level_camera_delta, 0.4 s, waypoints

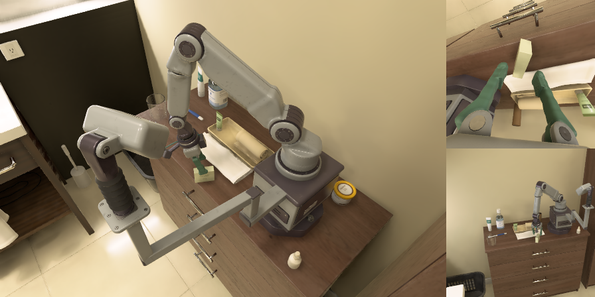R -76 744 636, 25 97 4, -15 0 99, 48. Camera 832, 0 73 69, 100 0 0

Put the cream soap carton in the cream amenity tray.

R504542501500500500500
